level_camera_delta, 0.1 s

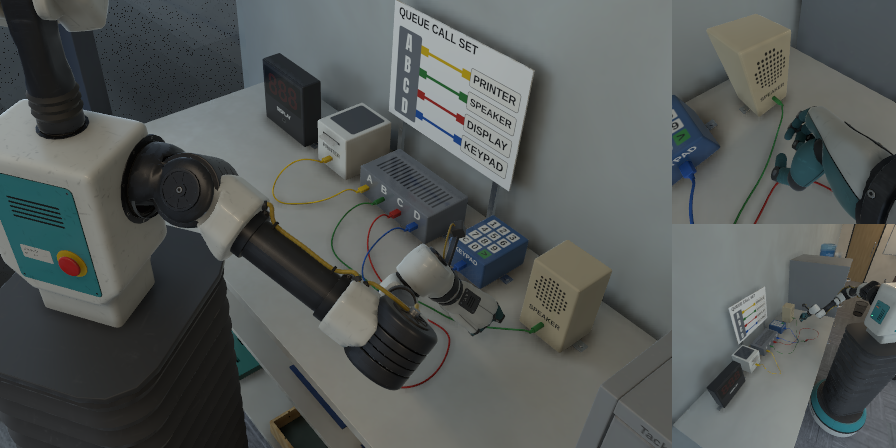R 271 1038 944, 10 85 52, 87 18 -45, 12, tips 17 27 107, 17 67 107, 6 43 74, -10 40 66, -21 39 60. Base. Camera 1119, 0 65 76, 100 0 0

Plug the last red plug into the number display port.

R439505512503476494501t500500500i500500500m500500500r500500500l500500500 B500500500
